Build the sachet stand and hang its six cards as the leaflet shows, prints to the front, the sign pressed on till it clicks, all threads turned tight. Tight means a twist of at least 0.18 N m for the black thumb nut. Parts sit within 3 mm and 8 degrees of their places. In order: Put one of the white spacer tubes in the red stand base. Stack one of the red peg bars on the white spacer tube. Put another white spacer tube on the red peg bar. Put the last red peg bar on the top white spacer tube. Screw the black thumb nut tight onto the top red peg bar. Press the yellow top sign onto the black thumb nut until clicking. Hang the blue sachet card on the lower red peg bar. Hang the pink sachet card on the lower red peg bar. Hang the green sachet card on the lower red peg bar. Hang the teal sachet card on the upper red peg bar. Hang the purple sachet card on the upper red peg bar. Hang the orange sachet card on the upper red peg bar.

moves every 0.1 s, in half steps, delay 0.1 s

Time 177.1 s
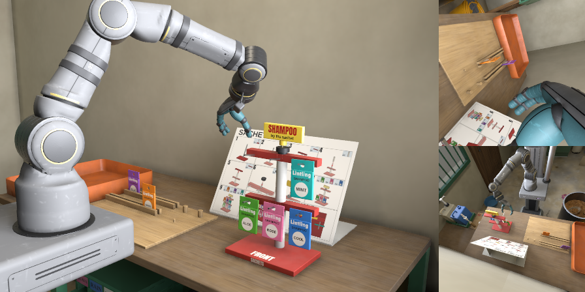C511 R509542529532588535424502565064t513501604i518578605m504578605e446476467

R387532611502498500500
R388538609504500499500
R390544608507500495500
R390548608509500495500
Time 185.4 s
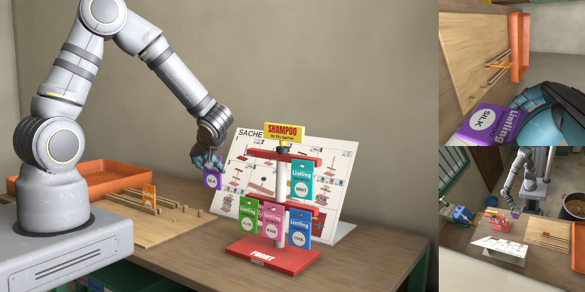C511 R503564517543573553422500563051t514507605i518574605m504569605e448476466

R617478399
R613480417496500501500
R595484439
R572488460498500502500
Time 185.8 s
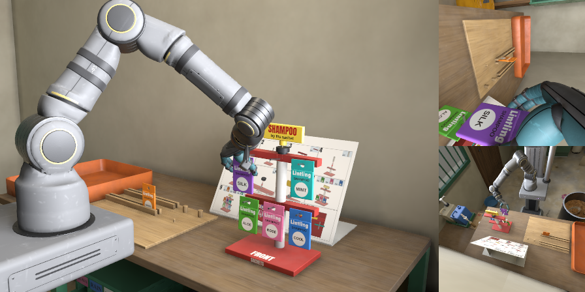C511 R522560500541575552422500563051t514507605i518574605m504569605e459483467

R547492478
hold
R510498497
Rt500508499i500493500m499500500
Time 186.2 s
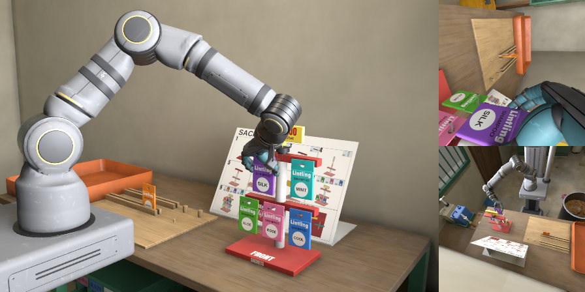C511 R530559496541576551422499562051t514507605i518574605m504569605e464486467

hold
hold
hold
hold
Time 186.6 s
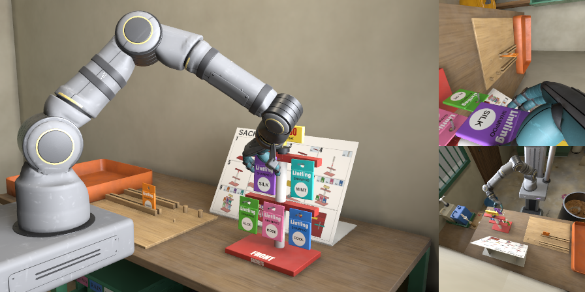C511 R530559496541575551422500563051t513507604i518574605m503570605e464486467

R498500502
hold
hold
hold
hold
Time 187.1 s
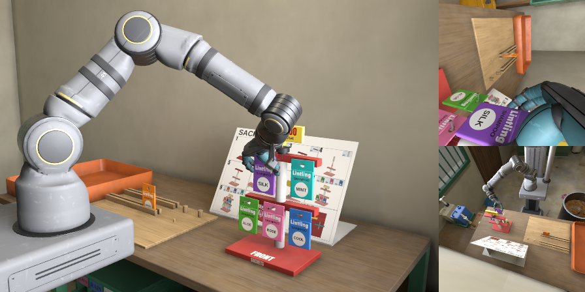C511 R530559497541575551422500563051t513507604i518574605m503570605e464486467

R504498503
R507498507500502500500
R509498509500504500500
R511500510
R512500512500504500500
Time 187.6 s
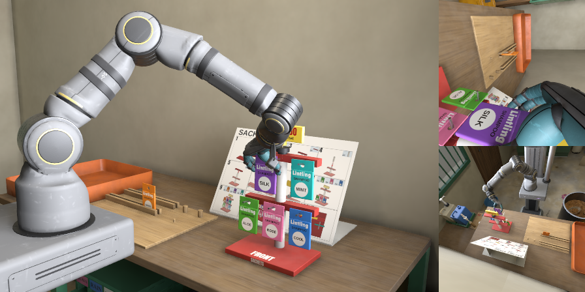C511 R531559498542575551423500564051t513507604i518574605m503570605e464486468

R514500514
R514502516
R514502518
R515502520
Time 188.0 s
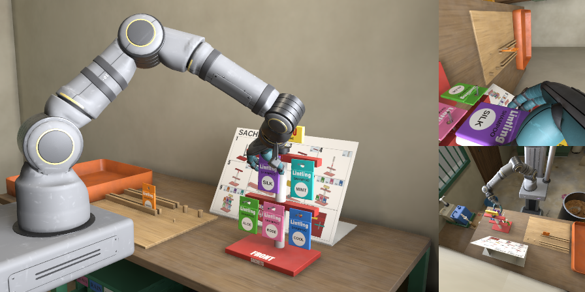C511 R533559500542576550424500565051t513507604i518574605m503570605e465488468

R517504521
R519504523
R517504521
R514504516
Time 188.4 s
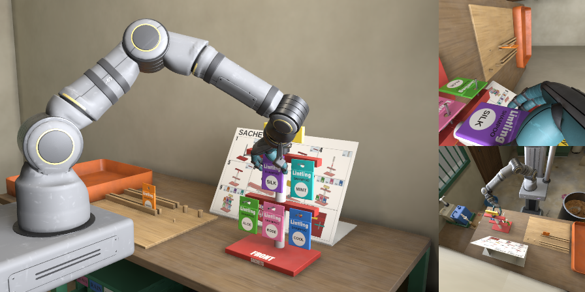C511 R536560504542576550424499565051t513507604i518574605m503570605e467490470

R509506509
hold
hold
hold
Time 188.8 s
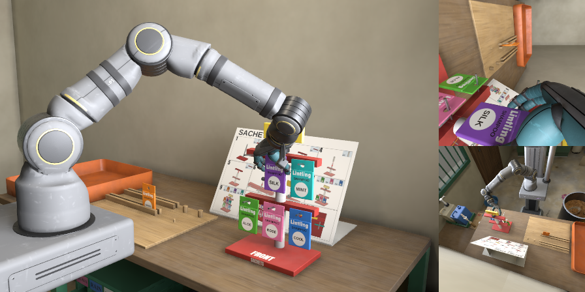C511 R537560505542575550424500565051t513507604i518574605m503570605e468491470

hold
Rt500504500i499496500
R500500502t499500500i500499500
Rt500499500i500501500m500501500
Rt500498500i500502500m500502500
Rt500498500i500502500m500503500
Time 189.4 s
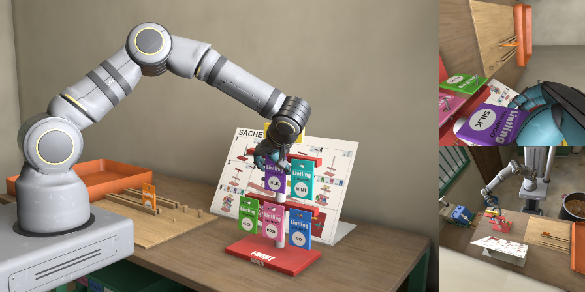C511 R537561505542575550424500565054t513506604i518575605m503570605e468491470

Rt500497500i500503500m500504500
Rt500495500i500504500m500506500
Rt500496500i500502500
Rt500498500i500499500
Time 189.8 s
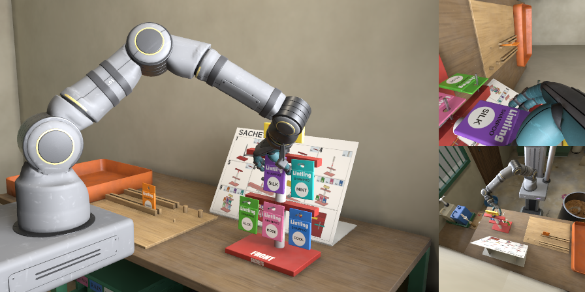C511 R537561505542575550424500565062t513502604i518579605m503575605e468491470

Ri500499500
hold
R498500502
hold
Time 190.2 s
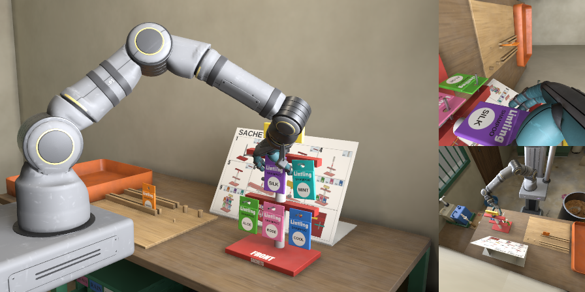C511 R537561505542575550424500565064t513501604i518578605m503577605e468491470

hold
hold
hold
hold
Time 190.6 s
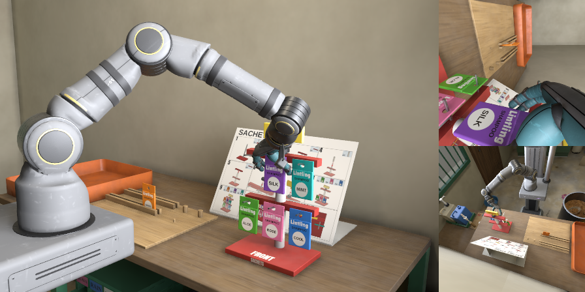C511 R537561505542575550424500565064t513501604i518578605m503577605e468491470

R489484492t500498500i500501500m500502500
R478470483i500502500m500503500
R463460475497500504500
R451466475495500507500
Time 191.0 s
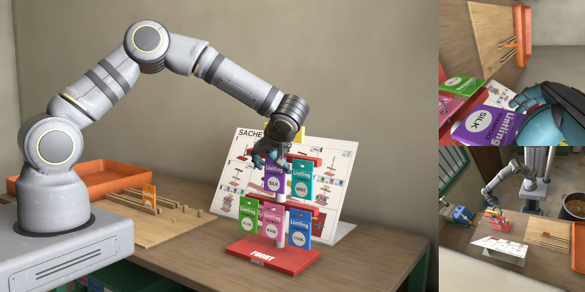C511 R535558504542575550424500565067t513500604i518579605m503579605e464488469

R435498489488500514500
R418534511481500520500
R403558543481500520500
R391566570486500516500
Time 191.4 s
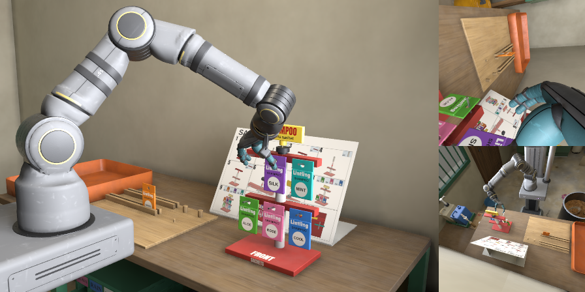C511 R523559503536582544424498565068t513499604i518580605m503580605e457483470

R385564587490498511500
R384562595
R383558599
R383556599502500500500
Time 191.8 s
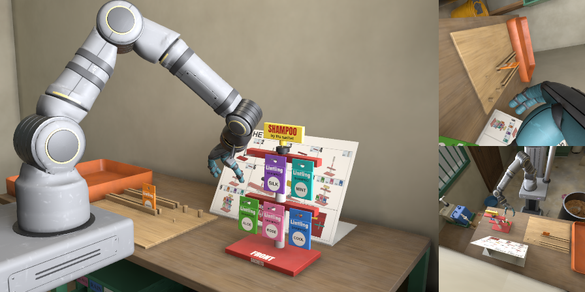C511 R504570517531586540424497565068t513499604i518580605m503580605e450480473

R381552600505500497500
R381550600509500493500
R379548600512498490500
R381546600512500488500
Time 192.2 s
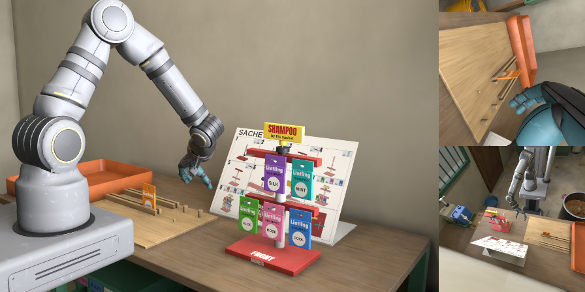C511 R483579534533584543424497565068t513499604i518580605m503580605e444479477

R379544600512500486500e466514544
R379542600514500486500e462520553
R381540600516500486500e457528561
R383538599516500484500
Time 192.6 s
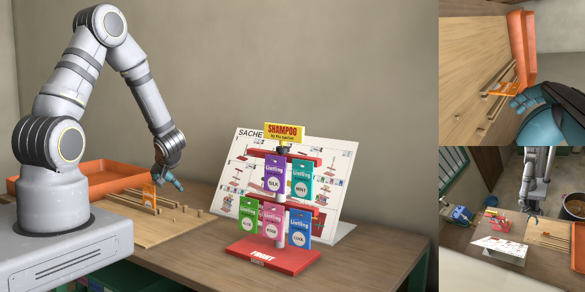C511 R463586551540578549424498564068t513499604i518580605m503580605e438482485

R394534592514500484500
R408528580514500486500
R431520563512500490500
R451512544509500493500
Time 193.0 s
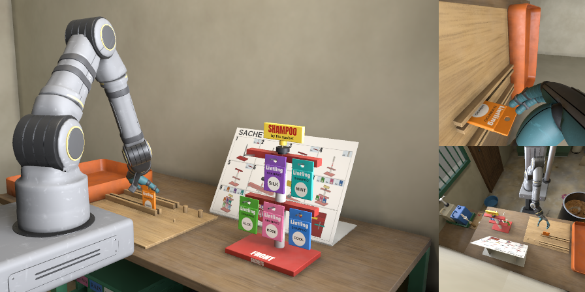C511 R445592566546570555423500564068t513499604i518580605m503580605e430488494

R474506525
hold
hold
hold
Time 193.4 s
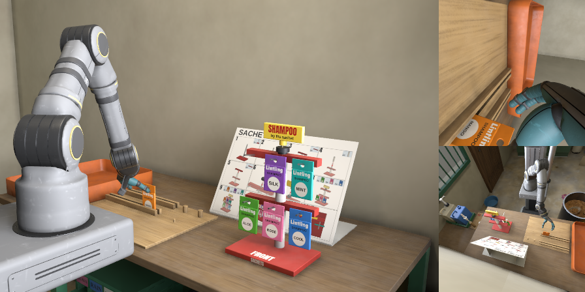C511 R440593571547567557423500564068t513499604i518580605m503580605e428489496

hold
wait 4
R509506505
R514514512
R518520517
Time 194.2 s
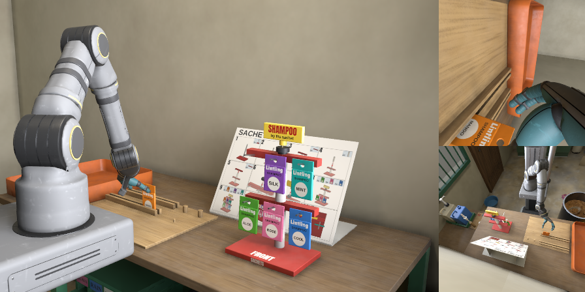C511 R441594572547567557423500564068t513499604i518580605m503580605e428490497

R518522519
R519524521
R521526523
R521526521
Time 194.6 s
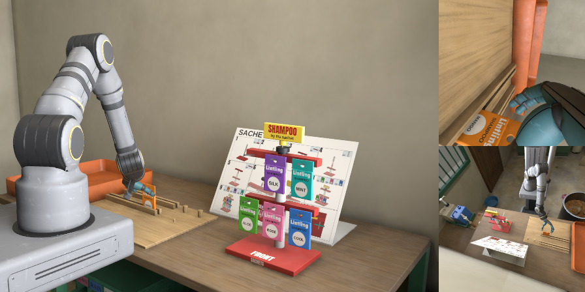C511 R444598575547567557423500564068t513499604i518580605m503580605e430495500

R518522519
R512514512
hold
hold
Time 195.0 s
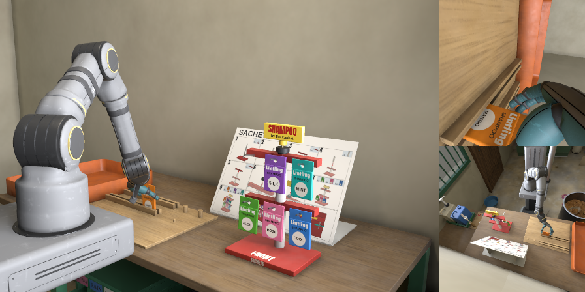C511 R447601578547567557423500564068t513499604i518580605m503580605e431498502

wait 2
R502500500t500506500i500495500m500495500
hold
Rt500506500i500495500m500495500
Rt500505500i500495500m500495500
Rt500505500i500495500m500495500
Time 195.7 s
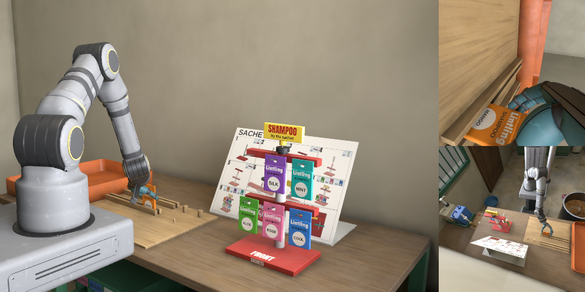C511 R447601578547567557423500564057t513505604i518574605m503575605e431498503

Rt500501500i499500500m500495500
Rm500495500
Rt500503500i500498500m501500500
Rt500508500i500494500
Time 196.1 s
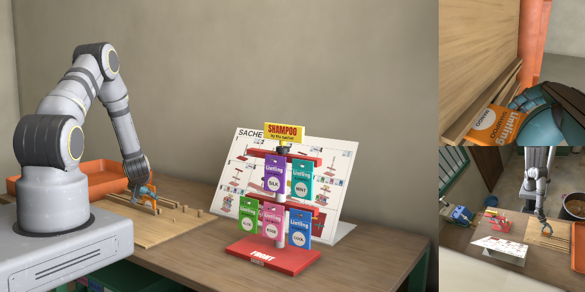C511 R447601578547567557423500564054t513505604i517574605m503570605e431498503

Rt500510500i500493500m500500499
R502490500m500498500
R500474500i500493500m500497500
R499458496
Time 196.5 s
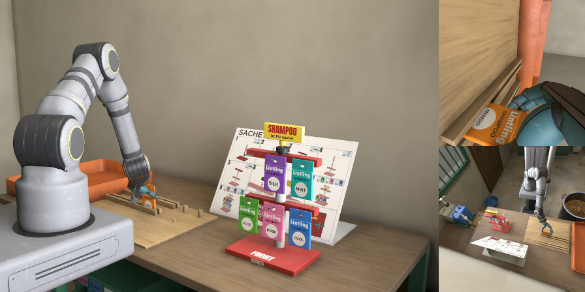C511 R447600578547567557423500564052t513507604i518573605m503570605e431497502

R493450489
R489450478
R484456468
R495462451
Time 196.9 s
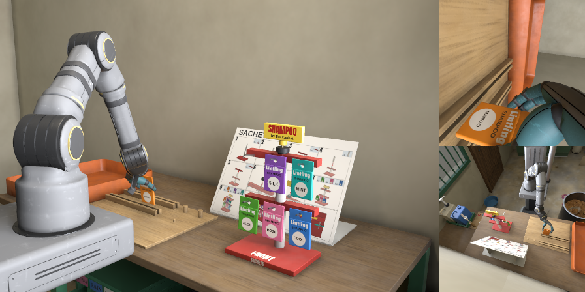C511 R445592575547567557423500564051t512507604i518573605m503569605e430490497

R519464436
R548462418498498502500
R574458403495498503500
R590456393
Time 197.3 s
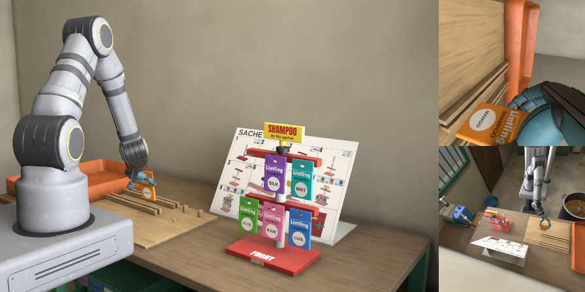C511 R451586563547568557423500564051t512507604i518573605m504569605e433483488

R600454391495500503500
R604454391495500503500
R610452394495500505500
R612452395
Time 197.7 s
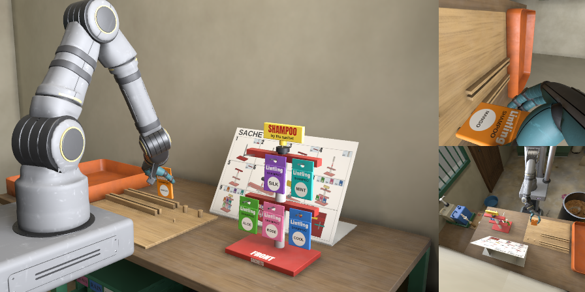C511 R468578545545570555423499563051t512507604i518573605m504569605e438477475

R613452397495498503500t502509500i500492500m499500500
R615452399494498503500
R619452402494500503500
R621452404494500503500t501508500i499493500m501499500e528504490
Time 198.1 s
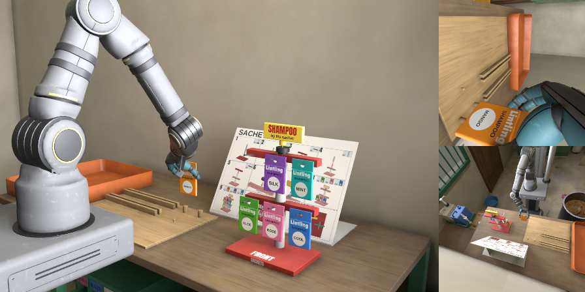C511 R487570528543572554422500563051t513507605i519573605m503569605e441475468

R622452408495500503500
R615456417495500503500
R605460428495500503500
R587468444
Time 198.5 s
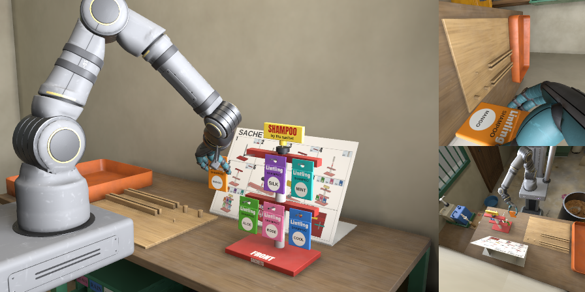C511 R506562514541575552422499563051t513507605i518573605m504569605e448477468

R564476461498500502500
R542484476
hold
hold
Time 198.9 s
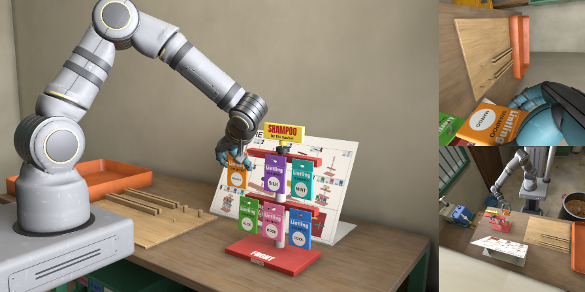C511 R515559508541575552422499563051t513507605i518573605m504569605e452479469

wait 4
R500500502
hold
hold
R504500503498502500500
R505500505498504500500
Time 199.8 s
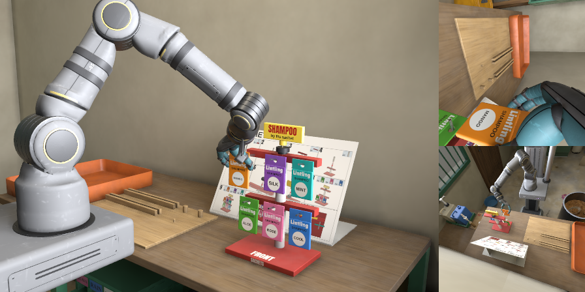C511 R515559508541575551422500563051t513507605i518573605m504569605e452479469

R507500507498506500500
R509500509498508500500
R510500512
R512500514498506500500
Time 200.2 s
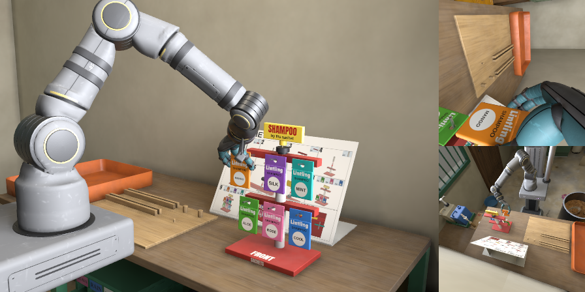C511 R516559509543576549424501565051t513507605i518573605m504569605e452479469

R514502518
R515502520
R517504521500500500500
R517504521
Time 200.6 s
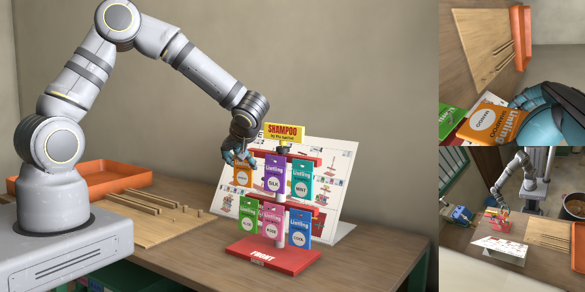C511 R518559512544576548426501567051t513507605i518573605m504569605e453480471

R519504521
R517504521
R514504516
R509504511
